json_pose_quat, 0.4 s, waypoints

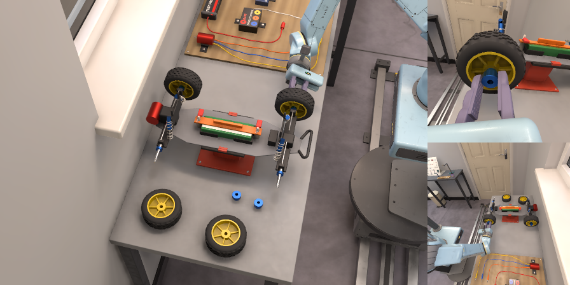R 499 196 132, 0 100 0, 94 0 34, 23. Base. Camera 463 1164 1301, 15 -53 -83, -97 -25 -2
{"arm": {"position": [0.499, 0.196, 0.132], "rotation": [0.407, -0.404, -0.578, -0.580], "gripper": 0.023}, "base": [0.000, 0.000, 0.000]}

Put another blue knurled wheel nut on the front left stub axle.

{"arm": {"position": [0.498, 0.197, 0.121], "rotation": [0.608, -0.606, -0.367, -0.359], "gripper": 0.014}}
